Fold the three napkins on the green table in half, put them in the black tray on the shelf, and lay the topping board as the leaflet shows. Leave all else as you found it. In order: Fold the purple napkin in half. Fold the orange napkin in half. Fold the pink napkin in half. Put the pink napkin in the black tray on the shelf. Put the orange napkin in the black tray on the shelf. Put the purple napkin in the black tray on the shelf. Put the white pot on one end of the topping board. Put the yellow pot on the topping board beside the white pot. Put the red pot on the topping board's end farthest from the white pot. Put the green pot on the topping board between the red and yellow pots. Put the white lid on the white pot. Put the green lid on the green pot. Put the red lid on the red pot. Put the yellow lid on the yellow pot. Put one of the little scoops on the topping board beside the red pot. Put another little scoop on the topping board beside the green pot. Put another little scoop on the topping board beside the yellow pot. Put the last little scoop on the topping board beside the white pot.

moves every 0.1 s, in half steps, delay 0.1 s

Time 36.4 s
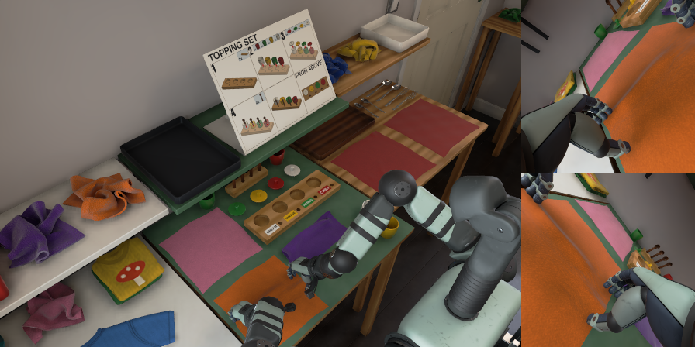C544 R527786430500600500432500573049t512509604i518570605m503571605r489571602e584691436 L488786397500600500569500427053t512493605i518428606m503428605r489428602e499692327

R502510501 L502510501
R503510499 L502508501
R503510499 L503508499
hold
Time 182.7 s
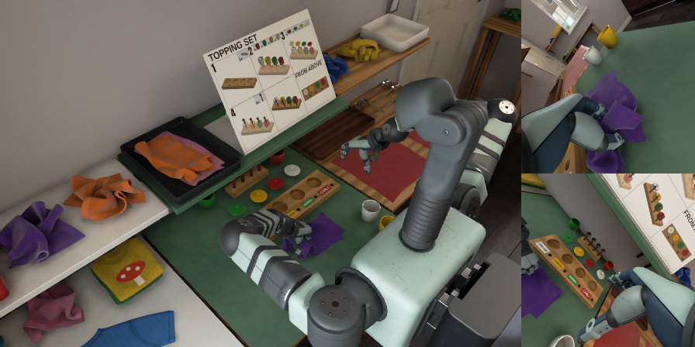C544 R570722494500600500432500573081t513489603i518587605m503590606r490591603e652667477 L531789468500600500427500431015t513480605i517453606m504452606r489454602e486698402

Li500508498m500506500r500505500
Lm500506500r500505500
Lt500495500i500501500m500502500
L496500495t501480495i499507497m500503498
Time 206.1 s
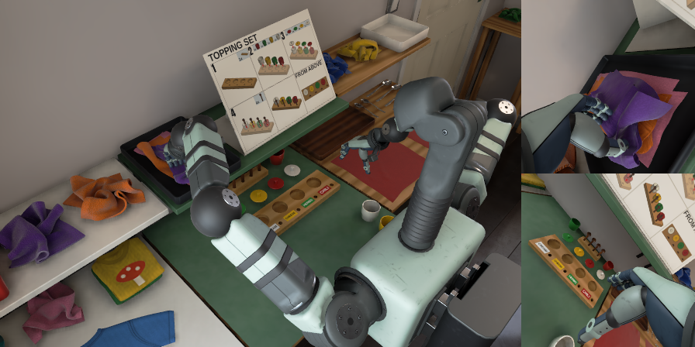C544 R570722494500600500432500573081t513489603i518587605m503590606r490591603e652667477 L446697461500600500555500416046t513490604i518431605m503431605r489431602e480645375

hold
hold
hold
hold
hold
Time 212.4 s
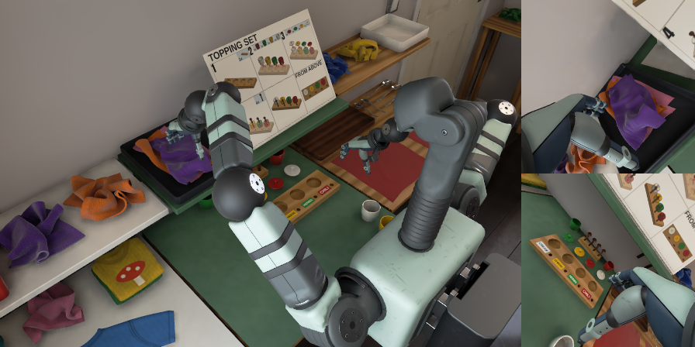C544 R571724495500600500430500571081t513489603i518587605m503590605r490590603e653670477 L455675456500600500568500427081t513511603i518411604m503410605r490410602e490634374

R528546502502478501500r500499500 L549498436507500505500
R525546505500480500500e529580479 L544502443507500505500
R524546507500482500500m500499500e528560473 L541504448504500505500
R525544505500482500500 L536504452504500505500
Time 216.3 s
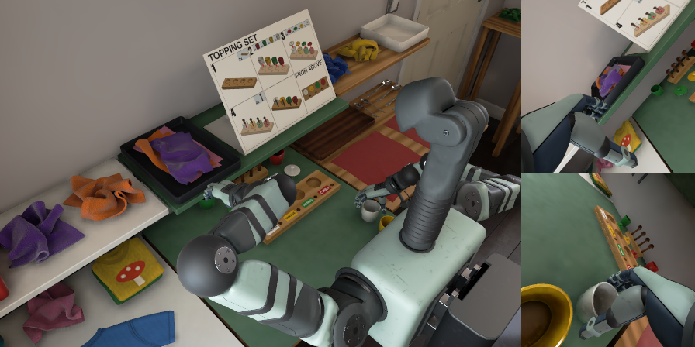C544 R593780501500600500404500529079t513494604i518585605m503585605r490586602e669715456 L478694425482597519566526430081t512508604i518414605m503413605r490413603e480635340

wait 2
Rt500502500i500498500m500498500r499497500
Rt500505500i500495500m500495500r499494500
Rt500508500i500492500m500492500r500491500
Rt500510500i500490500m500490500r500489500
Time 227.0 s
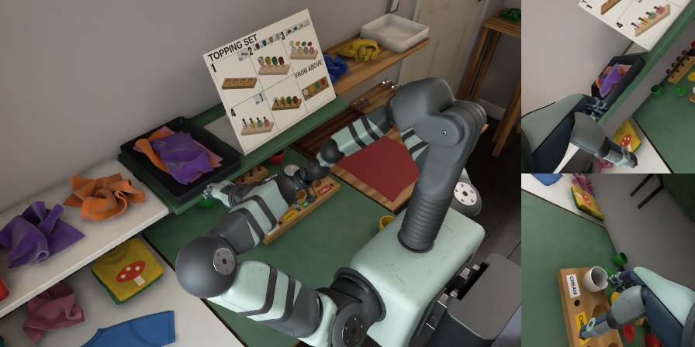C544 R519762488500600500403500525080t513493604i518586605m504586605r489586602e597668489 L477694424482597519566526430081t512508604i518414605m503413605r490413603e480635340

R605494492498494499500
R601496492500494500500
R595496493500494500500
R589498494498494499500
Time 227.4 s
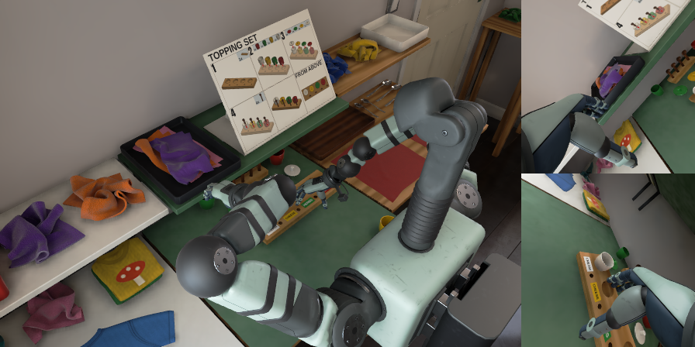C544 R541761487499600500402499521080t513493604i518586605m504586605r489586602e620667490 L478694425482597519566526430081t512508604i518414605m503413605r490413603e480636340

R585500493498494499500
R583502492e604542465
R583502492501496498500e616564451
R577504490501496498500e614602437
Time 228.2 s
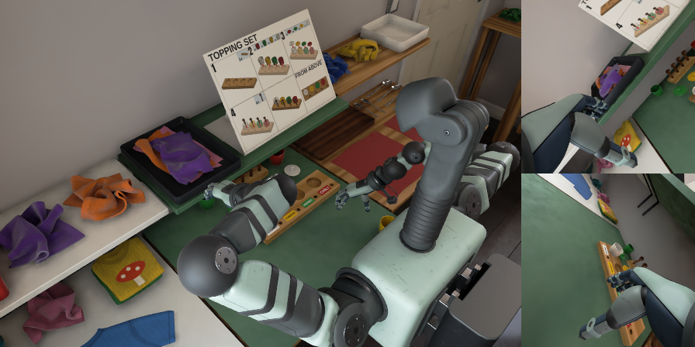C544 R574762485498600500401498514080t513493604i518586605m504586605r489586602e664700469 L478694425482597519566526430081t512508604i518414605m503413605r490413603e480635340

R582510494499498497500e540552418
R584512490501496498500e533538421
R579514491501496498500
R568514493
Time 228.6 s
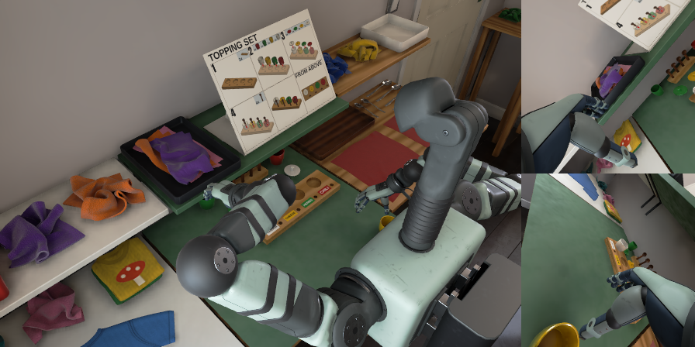C544 R590764483499600500401499511080t513493604i518586605m504586605r489586602e672712451 L478694425482597519566526430081t512508604i518414605m503413605r490413603e480636340

R552516495498498499500
R538518495
R525518495500498500500
R514520497
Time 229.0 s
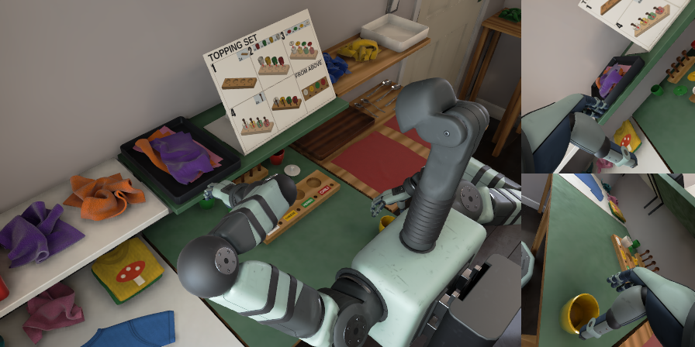C544 R602768483500600499400500509080t513493604i518586605m504586605r489586602e676714441 L478694425482597519566526430081t512508604i518414605m503413605r490413603e480636340

R509524497
R505530496501500498500
R502534497e495514497
R501538498
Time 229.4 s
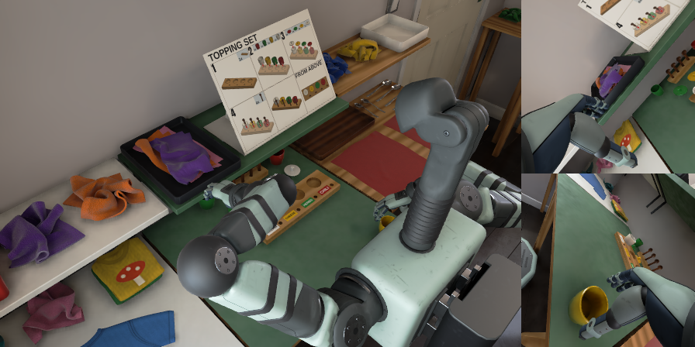C544 R605773482500600500400500508080t513493604i518586605m504586605r489586602e676715439 L478694425482597519566526430081t512508604i518414605m503413605r490413603e480636340

R501536498
R501520498
hold
hold
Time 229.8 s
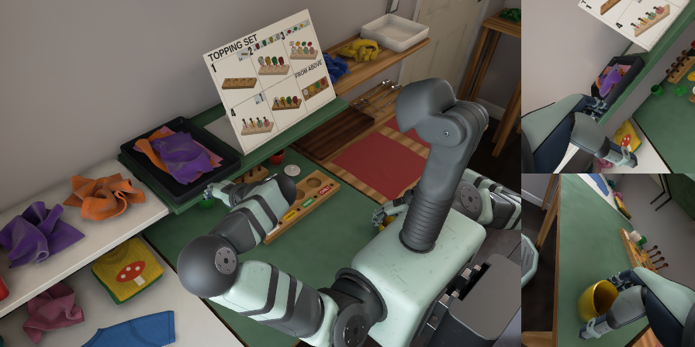C544 R605780483500600500400500508080t513493604i518586605m504586605r489586602e675718438 L478694425482597519566526430081t512508604i518414605m503413605r490413603e480636340

hold
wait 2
R499498494
hold
R499498497
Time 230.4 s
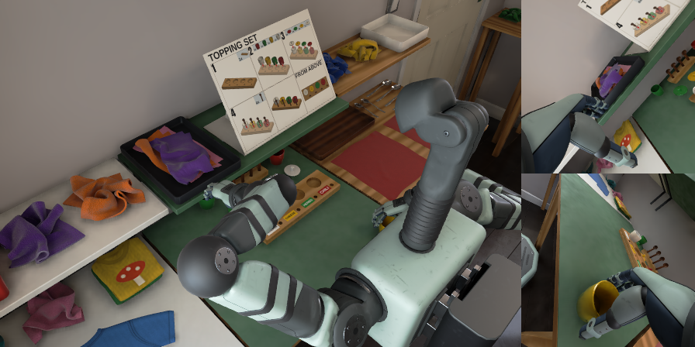C544 R605780482500600500400500508080t513493604i518586605m504586605r489586602e675718438 L478694425482597519566526430081t512508604i518414605m503413605r490413603e480636340

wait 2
Rt500503500m500498500r500498500
Rt500506500i500496500m500495500r500494500
Rt500509500i500493500m500491500r500491500
Rt500510500i500491500m500490500r500490500
Rt500510500i500490500m500489500r500490500
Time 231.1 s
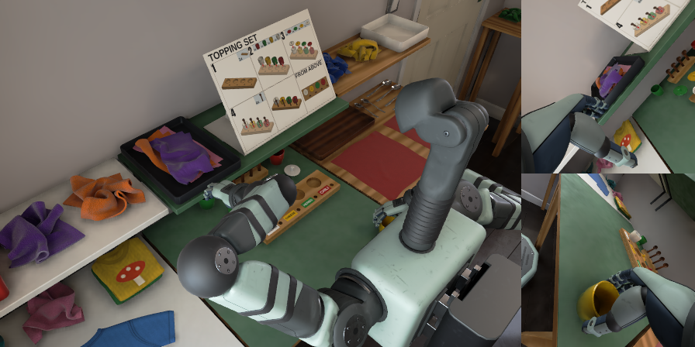C544 R605780482500600500400500508066t513501605i518580606m504579605r489579602e675718438 L478694425482597519566526430081t512508604i518414605m503413605r490413603e480636340

Rt500505500i500491500m500495500r500495500
Rt500501500i500497500m499500500r500496500
Rt500506500i500501500m500499500
Rt500515500i500497500m500497500
Rt501522498i500492500m500494499
Rt501522498i500489500m500492499
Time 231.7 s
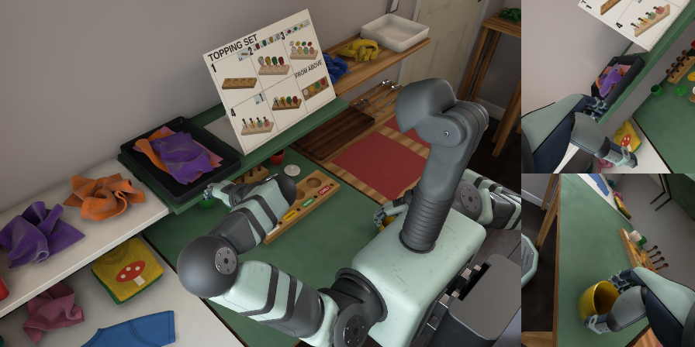C544 R605780482500600500400500508056t513506605i518574606m503575605r489570602e675718438 L478694425482597519566526430081t512508604i518414605m503413605r490413603e480636340

Rr500497500
Rm501491499
Rt500520497
Rr500497500
R499496497
R499480497
R497466498
R493462500
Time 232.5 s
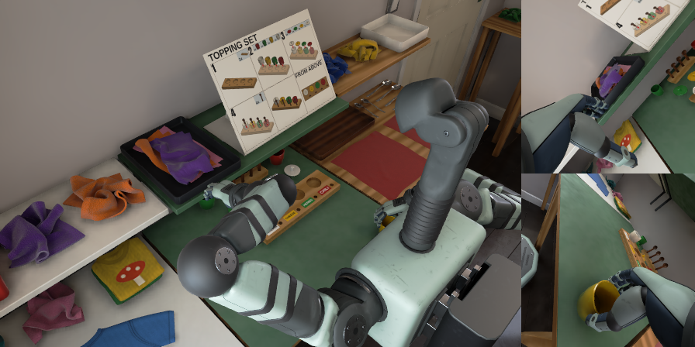C544 R605779482500600500400500509054t513507605i518574606m503575605r489570602e676717438 L478694425482597518566526430081t512508604i518414605m503413605r490413603e480636340

R490468500
R483474503
R474480506500502500500e490502525
R460484512
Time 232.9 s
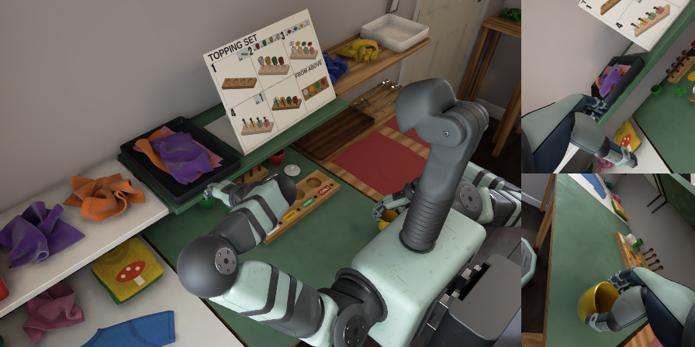C544 R602772483500600500400500508054t514508605i518573606m504575605r489570602e676715441 L478694425482597519566526430081t512508604i518414605m503413605r490413603e480636340

R447486517500504500500
R433486519500504500500
R425486521500504500500
R421488523502506501500e458466583
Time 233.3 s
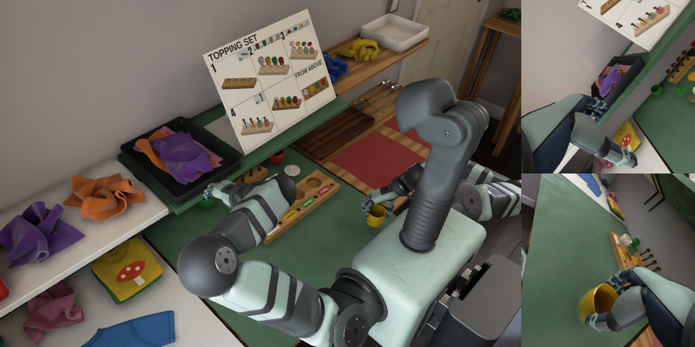C544 R591769486500600500401500511053t514508605i518572606m504575605r488571602e672713452 L478694425482597519566526430081t512508604i518414605m503413605r490413603e480636340

R419490522501506503500t498520497i498492499r502496499e457436587
R439492518501504503500e456406581
R463494515500506500500e453368572
R470494511e438368564
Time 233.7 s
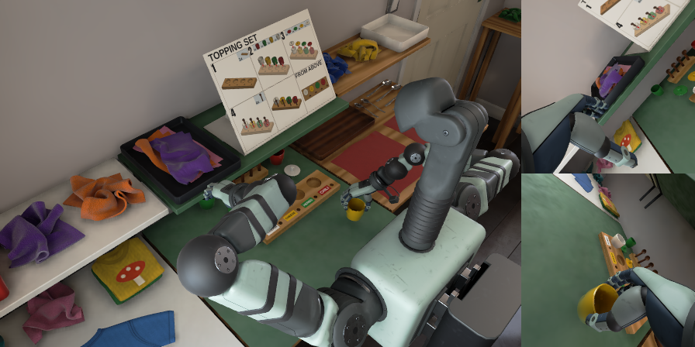C544 R576768491500600500401500514053t513507604i518571606m504575605r489571602e663699470 L478694425482597518566526430081t512508604i518414605m503413605r490413603e480636340

R467496506
R459498503501500503500
R448496512502504501500
R434496518
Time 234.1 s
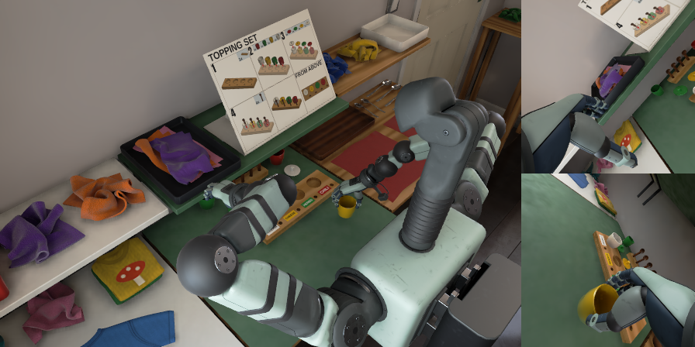C544 R568767494500600500401500517053t513507604i518571606m504575605r489571602e649678481 L478694425482597519566526430081t512508604i518414605m503413605r490413603e480635340

R425498517500504500500
R424498515502506501500
R424498515502506501500
R422498514502506501500
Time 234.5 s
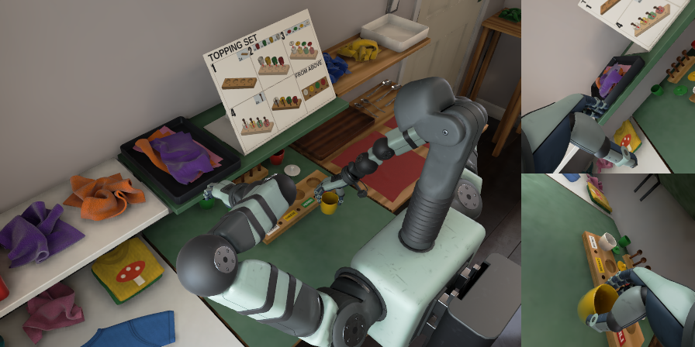C544 R553767498500600500402500520053t513507604i518571606m504575605r489571602e630672489 L477694425482597518566526430081t512508604i518414605m503413605r490413603e480635340

R418500514500506500500
R418502514500506500500
R422502511502506501500
R427502510502506501500
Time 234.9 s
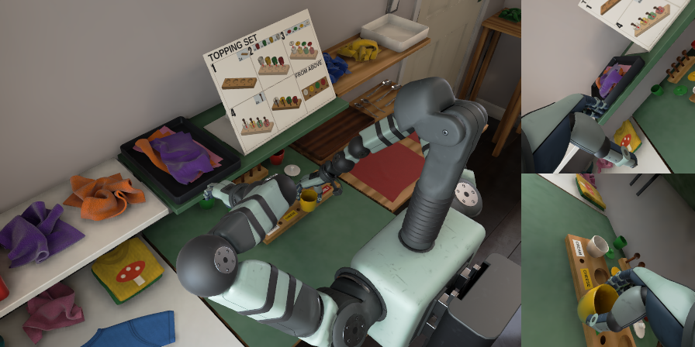C544 R535768501500600499403500525053t513507604i518571606m504575605r489571602e611671491 L478694425482597519566526430081t512508604i518414605m503413605r490413603e480635340

R433504509500506500500e439516497
R441504508
R454504507502502501500
R461504507502502501500
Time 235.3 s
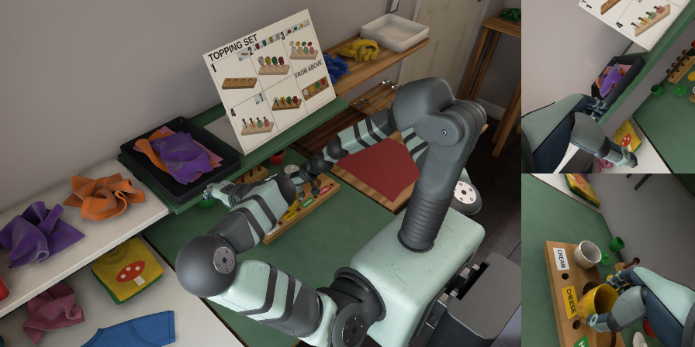C544 R520769503500600499404501528053t513507604i518571606m504575605r489571602e597674491 L477694425482597519566526430081t512508604i518414605m503413605r490413603e481635340

R472508505
R483510503
R493506500
hold
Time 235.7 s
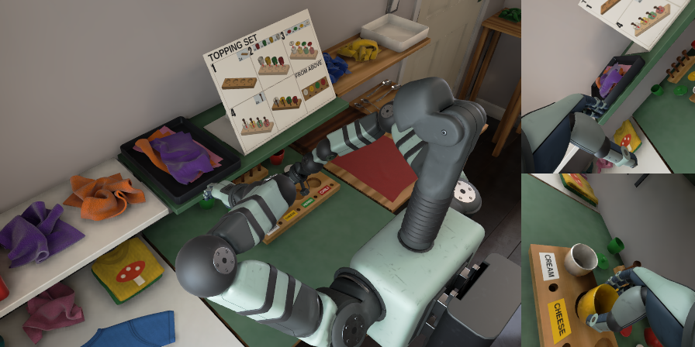C544 R514771504500600500404500529053t513507604i518571606m504575605r489571602e591677490 L477694425482597519566526430081t512508604i518414605m503413605r490413603e481635340

hold
hold
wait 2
R503498502
hold
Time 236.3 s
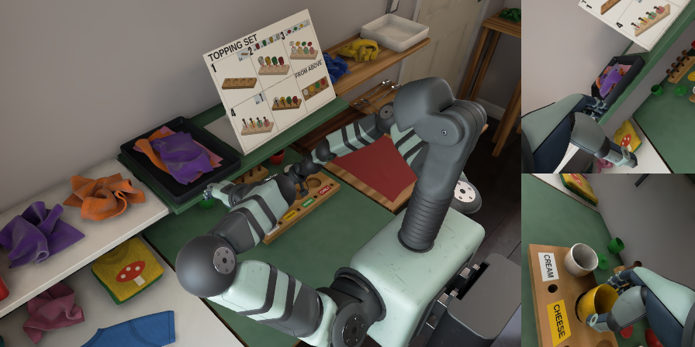C544 R513772505500600500404500529053t513507604i518571606m504575605r489571602e591677489 L477694425482597519566526430081t512508604i518414605m503413605r490413603e480635340

R503498499
hold
hold
R497498493
R494496491
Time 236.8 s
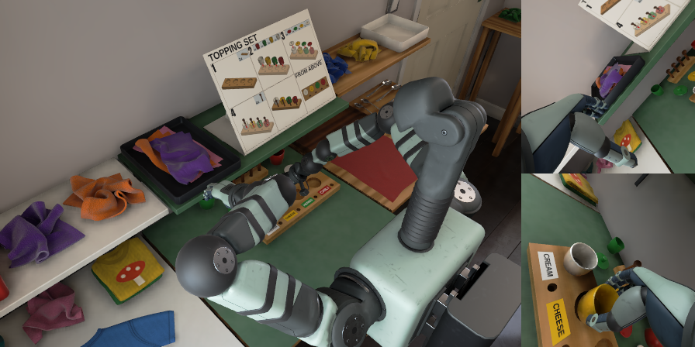C544 R514772505500600500404500529053t513507604i518571606m504575605r489571602e591677490 L477694425482597519566526430081t512508604i518414605m503413605r490413603e480635340

R496498492
R499500497
R501504498
R501506498
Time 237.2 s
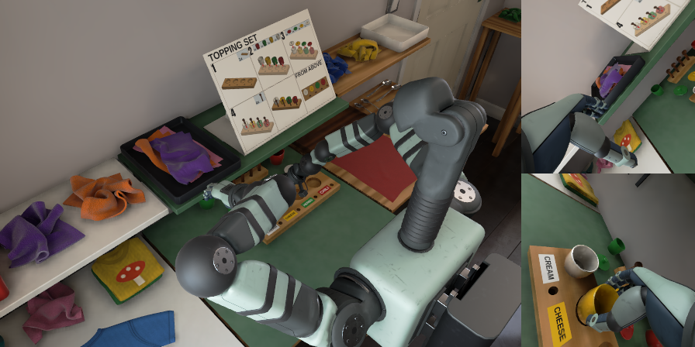C544 R513772504500600500404500529053t513507604i518571606m504575605r489571602e590677489 L477694425482597519566526430081t512508604i518414605m503413605r490413603e481635340

R502508497
R502508497t500520498i499493500r502495500
R501506498
hold
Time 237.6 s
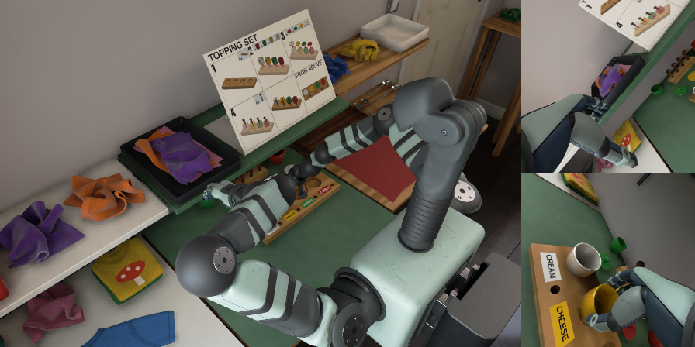C544 R513774504500600500404500529053t513507604i518571606m504575605r489572602e589678489 L477694425482597519566526430081t512508604i518414605m503413605r490413603e481635340

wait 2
R503500499
R503504499
R501508498
R501506498
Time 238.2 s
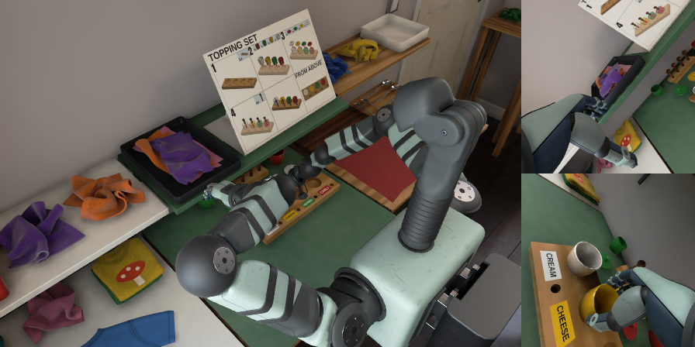C544 R513775504500600500404500529053t513507605i518571606m504575605r489572602e589679489 L477694425482597519566526430081t512508604i518414605m503413605r490413603e480635340

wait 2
Rt500510500i499496500m500496500r501498500
R502500497t500499500i500499500m500499500r500499500
Ri500501500m500501500r500501500
hold
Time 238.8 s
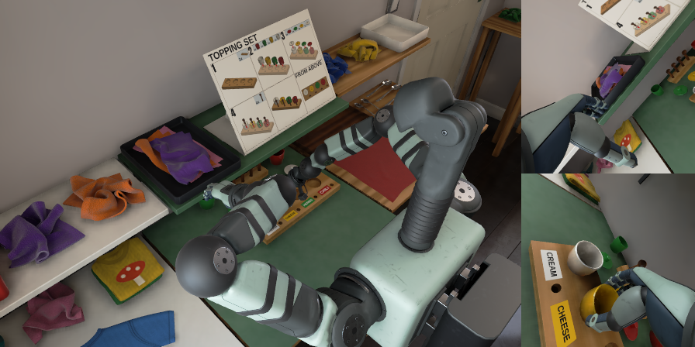C544 R513775504500600500404500529055t513506605i518571606m504575605r489572602e589680489 L477694425482597519566526430081t512508604i518414605m503413605r490413603e480635340

R503498499t500501500i500502500m500501500r500502500
Rt500499500m500502500
R501498498t500495500i500505500m500505500r500506500
Rt500490500i500508500m500508500r500509500
R501480498t500490500i500510500m500509500r500510500
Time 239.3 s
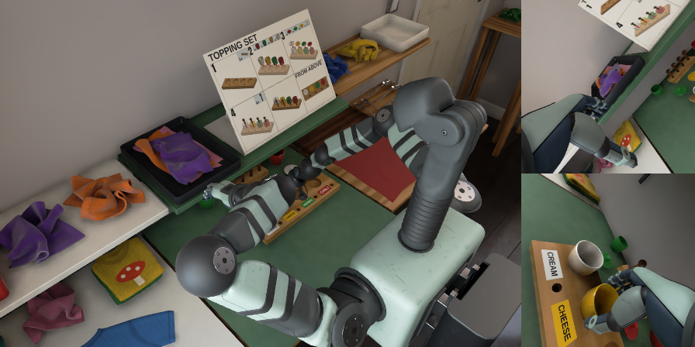C544 R513775504500600500404500529063t513502605i518576606m503579605r489576602e589679489 L477694425482597519566526430081t512508604i518414605m503413605r490413603e480635340

R501458498m500505500
R504448498m500501500
R505456496
R505466496500502500500
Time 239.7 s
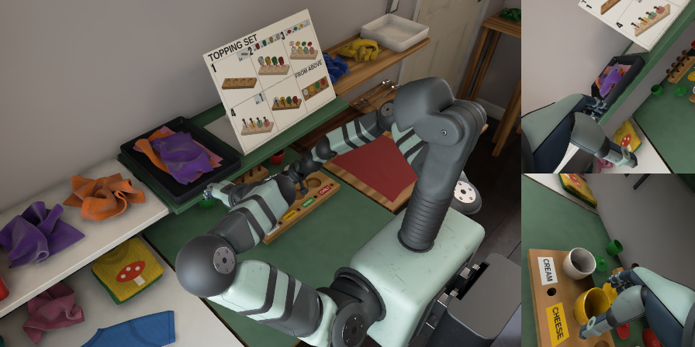C544 R513768504500600500404500529079t513494605i518585606m503585605r489584602e591675489 L477694425482597519566526430081t512508604i518414605m503413605r490413603e481635340

R508474496501502503500i500501500
R512478494502506504500t500501500
R516480491504508505500t500506501i500498500m500498500
R519482486503510507500t500501500i499500500m500499500e527494504
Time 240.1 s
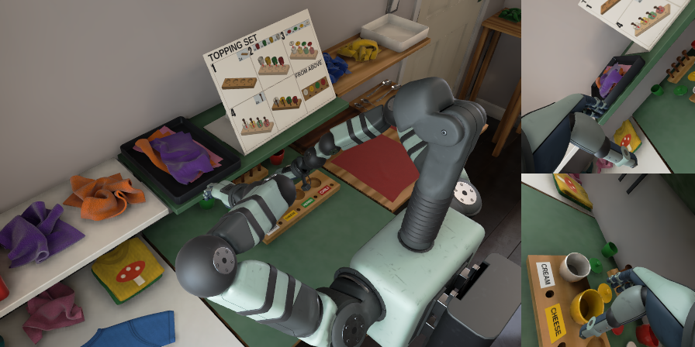C544 R515762503498600501405498532078t513495605i518585606m503585605r489585602e594670489 L477694425482597519566526430081t512508604i518414605m503413605r490413603e480635340

R523484484504514508500t500502501i500501500e533498506
R526486484505518511500t500497500i500505499
R527486482506520512500i500501500
R531490480508522513500t500504500m500499500
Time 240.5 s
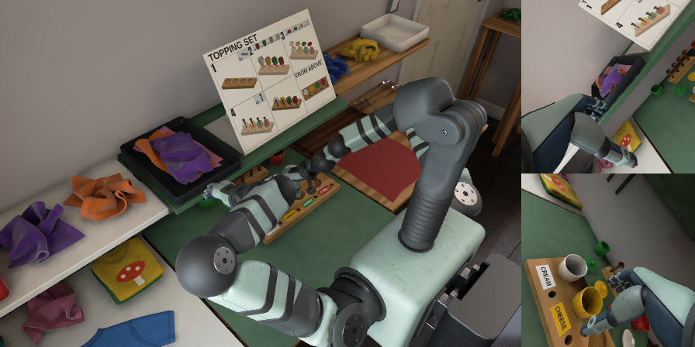C544 R520759500491600505410490542077t513495605i518585606m503584605r489585602e601669490 L477694425482597519566526430081t512508604i518414605m503413605r490413603e480635340

R533492477508524513500t500499500i500502500m500499500
R537494475509524516500t500499500i500499500m500499500
R539496476509526516500t500502500i500499500m500499500
R529498483506518512500t500499500i500502499m500501500
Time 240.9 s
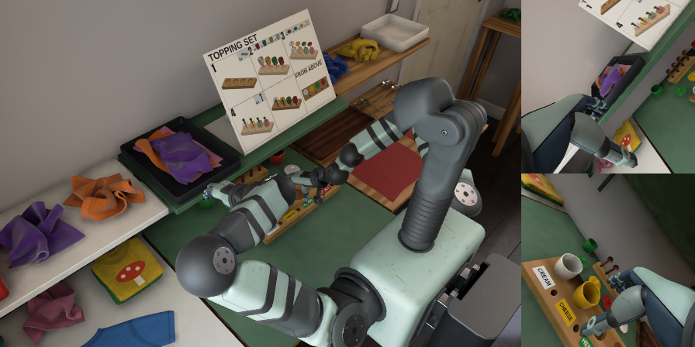C544 R526758496482598513420478556075t513495605i517583606m503583605r489585602e607670491 L477694425482597519566526430081t512508604i518414605m503413605r490413603e480635340

R513498492504508505500i500502499m500501500
Rt500502500m500499500
Rt500510501i500499500m500497500
Rt500516502i500497501m500495500
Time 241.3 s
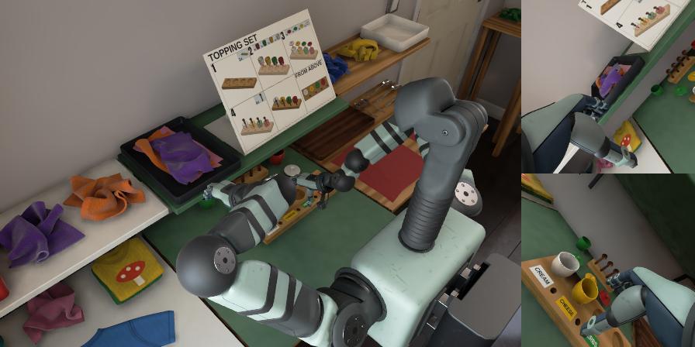C544 R529758495479596517425474561072t513497605i517580607m503583605r489585602e609671491 L477694425482597519566526430081t512508604i518414605m503413605r490413603e480635340

Rt500495499i500505498m500502500
Rt500491498i501506498m500503500
L502500497
Ri500502499e500504500 L501504498e497508501
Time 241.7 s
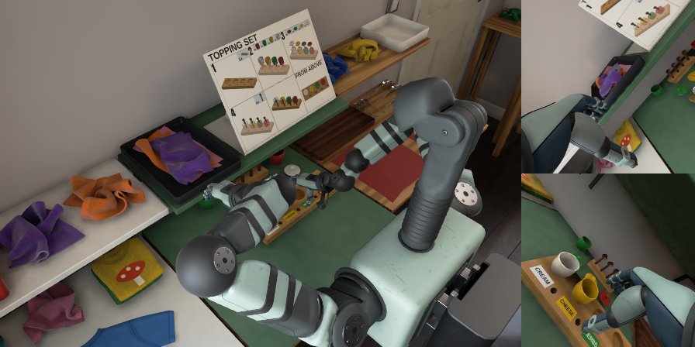C544 R529758495480596516425474561073t513498605i518583606m503583605r489585602e609671491 L478694425482597519566526430081t512508604i518414605m503413605r490413603e480635340

L501510498e499514502
L501512498e499516502
Re502506497 L501514498e499518502
R501498498e502506497 L501518498e499520502
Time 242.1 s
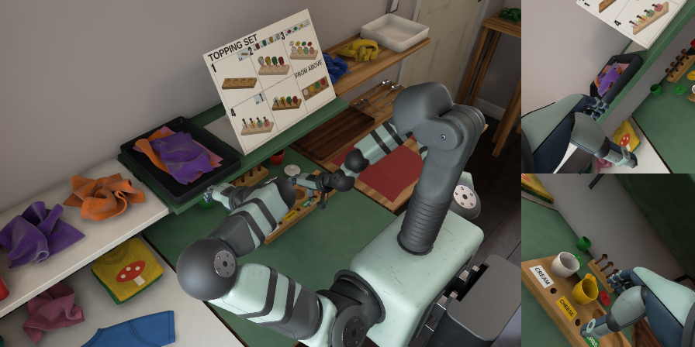C544 R529758495480596516425474561076t513495604i517584605m503584605r489585602e610672491 L477697425482597519566526430081t512508604i518414605m503413605r490413603e480638340

Re505508496 L502522497e499524502
Re505510496 L502524497e497526501
Re506510495 L501528498e497530501
R499496497e505510493 L501530498e499532502
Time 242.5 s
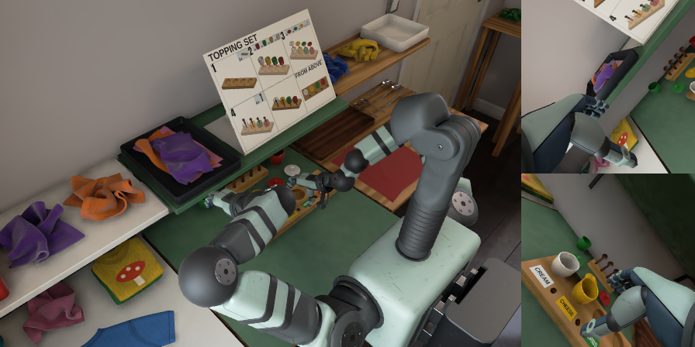C544 R529758495480596516425474561076t513495604i517584605m503584605r489585602e611674490 L478702425482597519566526430081t512508604i518414605m503413605r490413603e480642340

Re506512492 L501532498e500536500
Re507514493 L502534497e500538500
Re508514491 L501536498e497540501
Re507514490 L501538498e497542501
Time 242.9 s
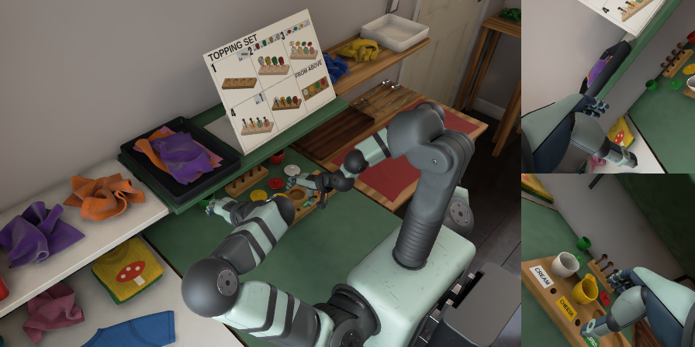C544 R529757495479596517425474561076t513495604i517584605m503584605r489585602e613676489 L478709425482597519566526430081t512508604i518414605m503413605r490413603e481650340

Re508516488 L501542498e499544502
Re510518490 L502544497e499546502
Re510520490 L501544498e499544502
Re508518488 L501542498e497544501
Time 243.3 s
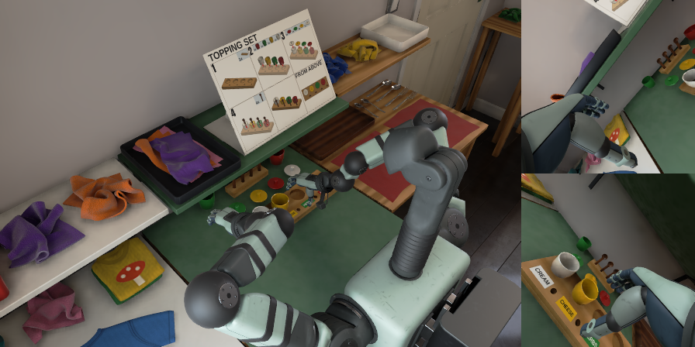C544 R529758495480596517425474561076t513495604i517584605m503584605r489585602e615680486 L478719425482597519566526430081t512508604i518414605m503413605r490413603e480659340

Re509520487 L501544498e498544503
Re509520487 L501546498e498544503
R498498499e509522487 L501548498e498546503
Re509524487 L501546498e497546501
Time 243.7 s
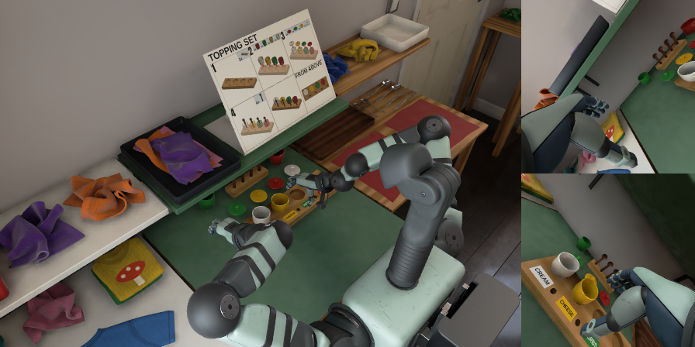C544 R529758494480597517425474561076t513495604i517584605m503584605r489585602e617684484 L477729425482597519566526430081t512508604i518414605m503413605r490413603e480668340

Re511524488 L501544498e497546501
Re511524488 L502544497e497546501
Re511526488 L502544497e497546501
Re509526487 L501542498e499544502
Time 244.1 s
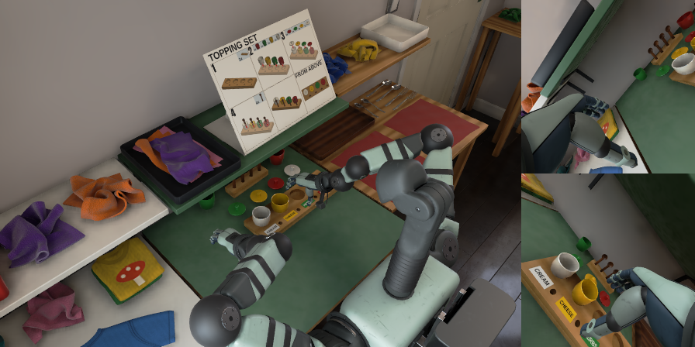C544 R529757494480596517425474561076t513495604i517584605m503584605r489585602e620689481 L478739424482597519566526430081t512508604i518414605m503413605r490413603e480678340

Re509526487 L501540498e500544500
Re509528487 L501540498e500544500
R501500498e508528488 L501536498e500542500
Re508528488 L501534498e500542500
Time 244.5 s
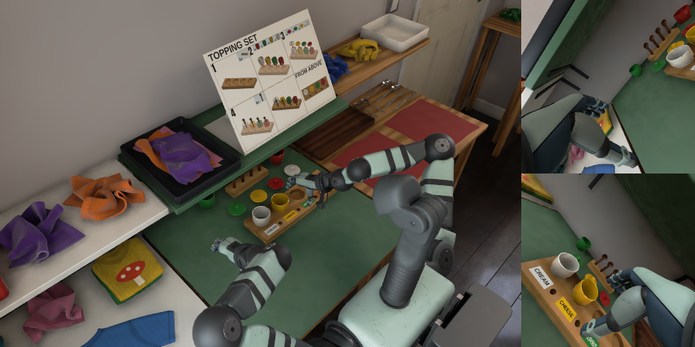C544 R529757495480596517425474561076t513495604i517584605m503584605r489585602e622695478 L477748424482597519566526430081t512508604i518414605m503413605r490413603e480687340

Re505526489 L501532498e500538500
Re504522491 L501530498e500534500
Re503518492 L501528498e499530502
Re503518492 L501524498e499526502
